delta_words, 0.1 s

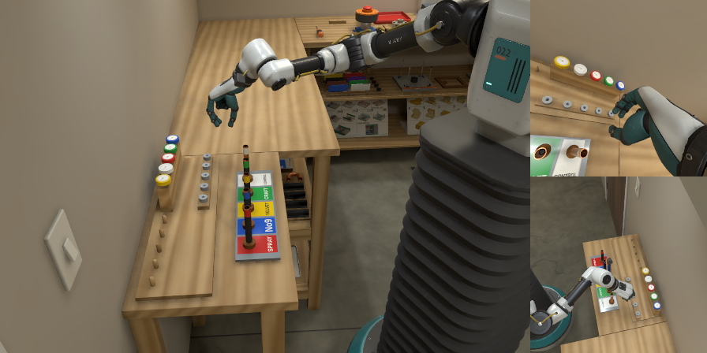R -132 592 1123, -1 100 0, -96 -1 29, 22, tips 15 28 124, 23 66 125, 6 66 125, -10 40 66, -21 39 60. Base. Camera 784, -1 57 82, 100 3 0

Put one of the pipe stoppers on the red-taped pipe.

R left 1 near 1t500500500i500500500m500501500r500500500l500500500 B478469529
